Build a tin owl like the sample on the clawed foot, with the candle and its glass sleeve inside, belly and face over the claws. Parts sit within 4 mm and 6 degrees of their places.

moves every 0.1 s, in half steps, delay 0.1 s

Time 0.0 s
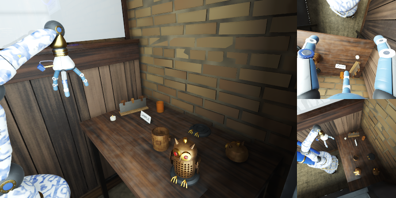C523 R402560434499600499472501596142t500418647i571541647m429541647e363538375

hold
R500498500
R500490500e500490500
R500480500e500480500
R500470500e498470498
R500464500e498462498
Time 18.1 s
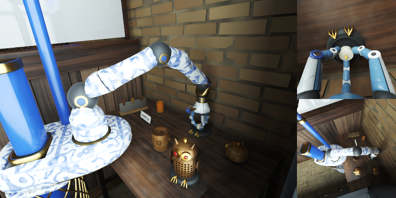C523 R562634453497600498505502600032t500475646i521512646m479512646e507525417

Rt500502499i498499499m502499499
Rt500499500i501500500m499500500
Rt500499500i501501500m499501500
Rt500498500i501501500m499501500
Rt500498500i502501500m498501500
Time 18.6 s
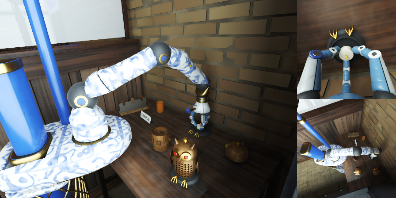C523 R562634453497600498505503600036t500473646i522513646m478513646e507525417

Rt500495500i505503500m495503500
Rt500489500i510506500m490506500
R498500500t500487500i512507500m488507500
hold
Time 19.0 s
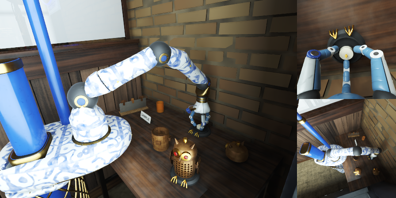C523 R562634453497600498505503600052t500465646i529517646m471517646e507524417

hold
hold
hold
hold
R500484500t500494500i505503500m494503500
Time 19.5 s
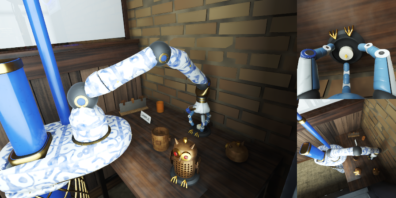C523 R561634453497600498505503600067t500458646i536521646m464521646e507524417

R498468502t500490500i509505500m491505500
R493446508
R484436519500502500500
R466444546500506500500
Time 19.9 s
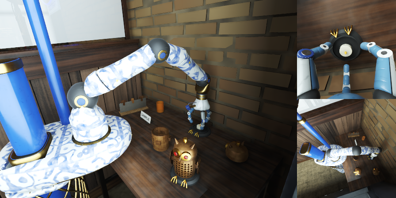C523 R561626454498600498505502600085t500449646i544525646m456525646e504518417

R448460570500510500500
R439476584502514500500
R437484587502516500500
R435490587502518500500
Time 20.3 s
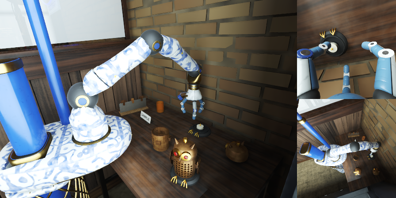C523 R550618468498600499514502599087t500448646i545526646m456526646e497512425

R435490589500516500500
R435488589500516500500
R435488587502516500500
R435490587502516498500
